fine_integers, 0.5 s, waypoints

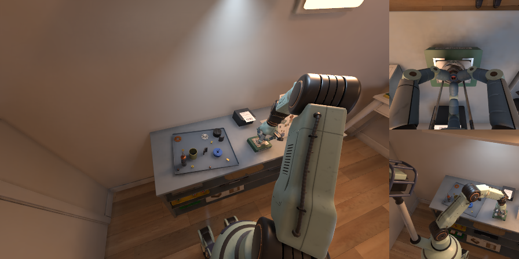R 403 -371 857, 0 0 -100, 50 86 -1, 16, tips 0 -17 132, 14 7 132, -14 7 132. Base. Camera 48 187 1515, 64 -20 -74, -30 -95 0
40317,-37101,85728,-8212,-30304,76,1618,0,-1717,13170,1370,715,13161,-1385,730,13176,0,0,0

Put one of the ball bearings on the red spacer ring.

40628,-37120,85080,-8215,-30306,80,129,0,-907,12654,475,22,12461,-479,-55,12473,-16,-1,0
